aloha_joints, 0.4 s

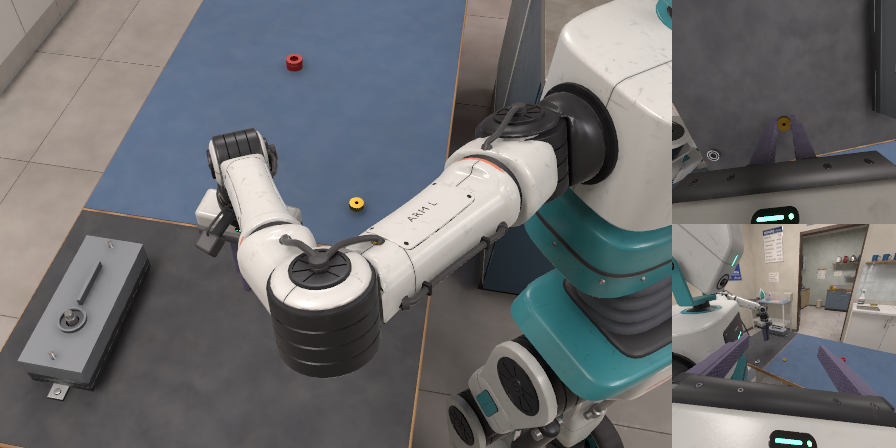R joints 22 47 37 130 -45 89 -5, 275 -197 428, 16 97 -19, 97 -19 -16, 128. L joints 65 115 -82 125 -90 72 146, 232 498 74, 0 0 -100, 70 72 0, 23. Torso joints 401. Base. Camera -312 654 883, 57 -29 -77, -46 -89 0
[1.138, 2.012, -1.435, 2.177, -1.564, 1.252, 2.546, 0.18, 0.382, 0.828, 0.648, 2.266, -0.784, 1.555, -0.087, 1.00, 0.401, 0.000, 0.000, 0.000]

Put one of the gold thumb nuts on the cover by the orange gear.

[1.171, 2.023, -1.404, 2.093, -1.513, 1.313, 2.534, 0.01, 0.385, 0.830, 0.646, 2.265, -0.784, 1.554, -0.085, 1.00, 0.400, 0.000, 0.000, 0.000]
